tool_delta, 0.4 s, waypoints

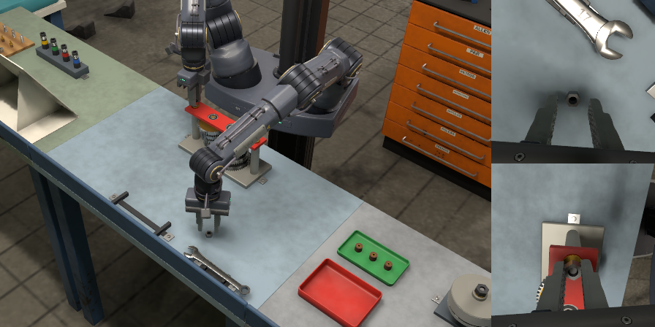R -118 1082 1452, 0 100 1, 51 -1 86, 16. L -60 1202 1052, 0 100 0, -99 0 10, 33. Base. Camera 1246, 2 68 74, 100 -3 0

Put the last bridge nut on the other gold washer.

R500499501500500500484 L495500505500500444500 B500500500
